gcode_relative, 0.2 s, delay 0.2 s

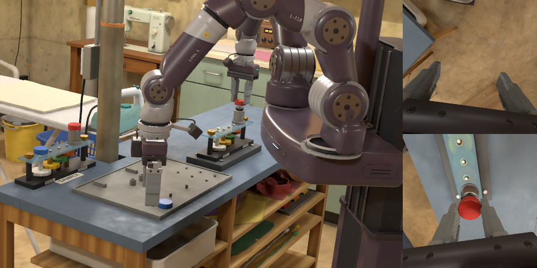R 96 -637 186, 0 1 -100, 79 -61 -1, 37. L 444 193 180, 0 0 -100, 0 100 0, 94. Base. Camera 551 1513 712, -15 -95 -29, -99 13 8

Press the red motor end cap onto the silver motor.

T1 G91 G1 X-0.2 Y0.0 Z-5.0 A0.0 B0.0 C0.0 S26.9
